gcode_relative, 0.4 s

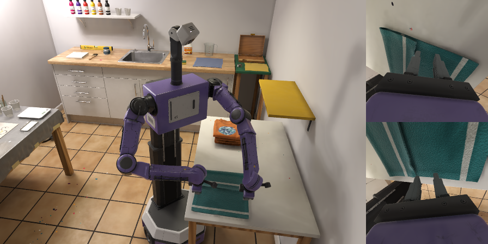R 373 -67 55, -31 27 -91, 69 -60 -41, 33. L 542 128 54, -31 27 -91, 69 -60 -42, 34. Base. Camera 1148 -656 1094, -72 46 -53, 54 84 0

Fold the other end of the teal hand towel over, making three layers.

T1 G91 G1 X32.5 Y-32.2 Z-2.8 A-6.2 B-7.5 C0.3 S37.0
T2 G91 G1 X32.6 Y-32.9 Z-3.9 A-6.2 B-7.7 C0.4 S34.4
